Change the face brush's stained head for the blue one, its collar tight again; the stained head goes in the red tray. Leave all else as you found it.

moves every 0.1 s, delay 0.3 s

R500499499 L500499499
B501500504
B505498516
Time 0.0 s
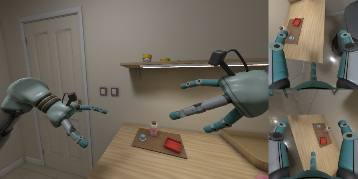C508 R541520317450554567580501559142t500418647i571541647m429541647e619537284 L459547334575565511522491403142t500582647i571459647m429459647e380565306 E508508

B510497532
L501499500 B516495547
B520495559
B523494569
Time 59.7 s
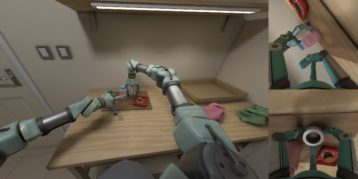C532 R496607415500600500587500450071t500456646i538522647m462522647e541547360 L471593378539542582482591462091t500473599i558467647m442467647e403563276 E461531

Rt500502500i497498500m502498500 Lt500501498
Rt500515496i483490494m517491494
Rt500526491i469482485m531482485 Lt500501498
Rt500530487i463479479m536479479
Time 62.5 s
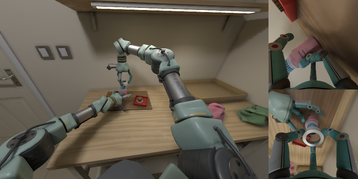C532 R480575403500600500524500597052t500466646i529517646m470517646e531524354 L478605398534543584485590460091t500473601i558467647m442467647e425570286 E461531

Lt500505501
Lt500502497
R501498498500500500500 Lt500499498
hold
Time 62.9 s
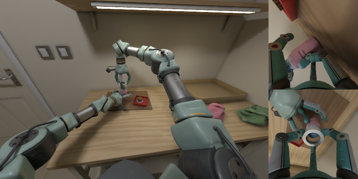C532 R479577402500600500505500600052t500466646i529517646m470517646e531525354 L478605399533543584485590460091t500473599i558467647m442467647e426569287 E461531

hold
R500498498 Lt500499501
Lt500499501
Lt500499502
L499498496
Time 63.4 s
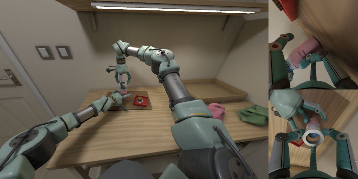C532 R479576402500600500505500600052t500466646i529517646m470517646e531525354 L478605399533543584485590460091t500473599i558467647m442467647e426569287 E461531

Lt500499502
hold
Lt500500498
Lt500501497
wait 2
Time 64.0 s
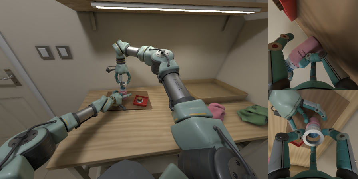C532 R479576402500600500505500600052t500466646i529517646m470517646e531525354 L478605398533543584485590460092t500472600i558467647m442467647e426569287 E461531

Li484509501m516509501
Li481511501m519511501
Li488507503m513507503
Lt500500501i491505503m509505503
Li492505503m509505503
Lt500499502i489506502m512507502
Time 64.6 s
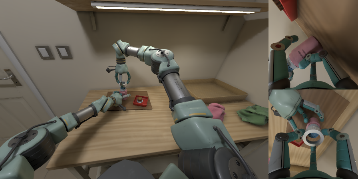C532 R479576402500600500505500600052t500466646i529517646m470517646e531525354 L478605398533543584485590460070t500473598i544474648m456475648e425569287 E461531

Li488507501m513508501
Lt500499502i487508500m514508499
Ri474487489m526487489 Lt500500502i485508498m517509497
Lt500500502i485507498
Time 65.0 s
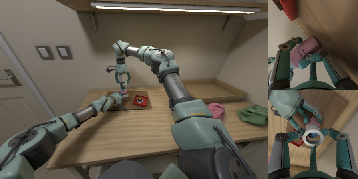C532 R479576402500600500505500600052t500466646i529517646m470517646e531525354 L478605398533543584485590460058t500472600i536479651m464479652e425569287 E461531

Li486505498
Lm516506497
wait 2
R501506498
R501513498
R501521498
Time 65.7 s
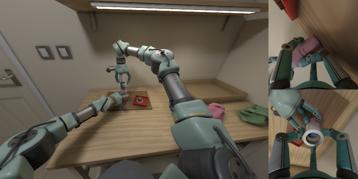C532 R479576402500600500505500600052t500466646i529517646m470517646e531525354 L478605399533542584485591461055t500472602i535482652m465482652e425569287 E461531

R501523498
R500521498
R501517498
R500509498
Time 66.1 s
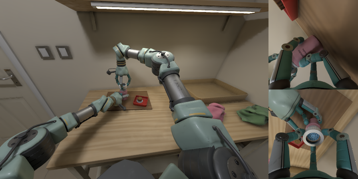C532 R479581402500600500505500600052t500466646i529517646m470517646e532527355 L478605399533542584485591461055t500472602i535482652m465482652e425569287 E461531

R500504498
hold
hold
R500500498500521500500
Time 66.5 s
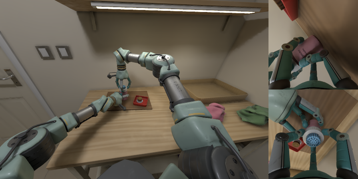C532 R479587402500600500505500600052t500466646i529518646m470517646e534530356 L478605398533542584485591461055t500472602i535482652m465482652e425569287 E461531

R500500498500543500500
R500500498500561500500
R500500498500567500500
R500500498500568500500
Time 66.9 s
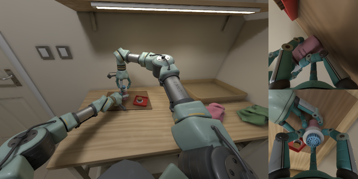C531 R479587402500600500515500599052t500467646i529518646m470517646e534531356 L478605399533542584485591461055t500472602i535482652m465482652e425569287 E461531

R500500498500568500500e496510503
R500500498500568500500
R500500498500569500500
R500500498500569500500
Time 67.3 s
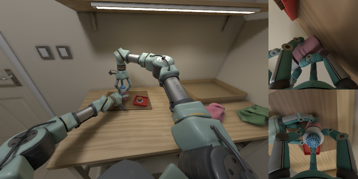C531 R479587402500600500578500563052t500467646i529518646m471517646e534532357 L478605399533542584485591461055t500472602i535482652m465482652e425569287 E461531

R501500498500569500500
R500500498500568500500
R500500498500568500500
R500500498500568500500
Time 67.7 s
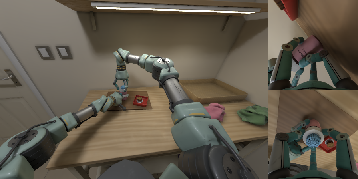C531 R479587402500600500599500490052t500467646i530518646m471518646e534534357 L478605399533542584485591461055t500472602i535482652m465482652e425569287 E461531

R500500498500569500500
R500500498500569500500
R500500498500569500500
R500500498500568500500
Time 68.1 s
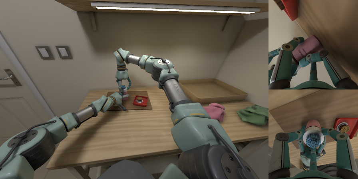C531 R479587402500600500564500423052t500467646i530517646m471518646e534536358 L478605399533542584485591461055t500472602i535482652m465482652e425569287 E461531

R500500498500568500500
R500500497500568500500
R500500498500568500500
R500500498500568500500e496514502
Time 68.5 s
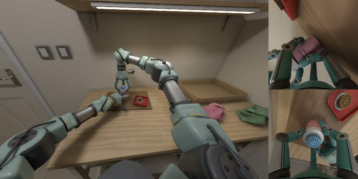C531 R479587402500600500492500400052t500467646i530517646m471518646e534537358 L478605399533542584485591461055t500472602i535482652m465482652e425569287 E461531

R500500498500568500500
R500500498500568500500
R500500498500568500500
R499500498500568500500
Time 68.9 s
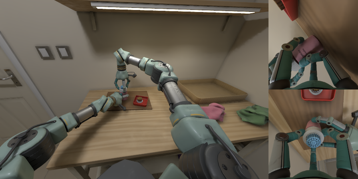C531 R479587402500600500424500435052t500467646i530517646m471517646e534540359 L478605399533542584485591461055t500472602i535482652m465482652e425569287 E461531

R500500498500568500500
R500500498500568500500t500518494i473488488m527487488
R500500498500564500500
R500500498500547500500
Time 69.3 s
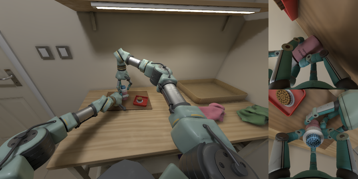C531 R479587402500600500400500506052t500467646i530517646m471517646e534543359 L478605399533542584485591461055t500472602i535482652m465482652e425569287 E461531

hold
hold
hold
hold
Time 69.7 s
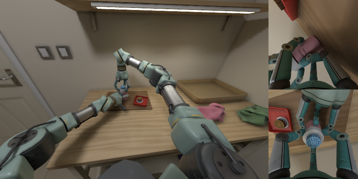C531 R479587402500600500425500567052t500467646i529518646m471518646e533546360 L478605399533542584485591461055t500472602i535482652m465482652e425569287 E461531

hold
Rt500509498i486493496m514493496
Rt500499500i499500500m501500500
Rt500499500i501501500m499501500
